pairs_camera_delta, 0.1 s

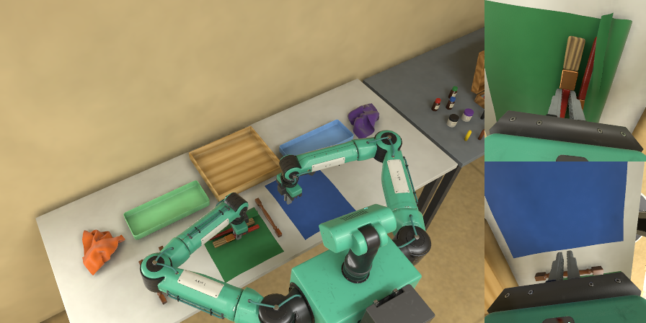R 186 155 1811, 3 64 76, 50 65 -57, 8. L -20 290 1781, 2 64 77, -43 -69 58, 15. Base. Camera 1566, -2 -64 -77

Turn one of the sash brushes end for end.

R: position x=+0 y=+0 z=+0 grip=+1 | L: position x=+0 y=+0 z=+0 rotation rx=+0.0 ry=+0.0 rz=+0.0 grip=+15 | base forward=+0 left=+0 turn_left=+0.0
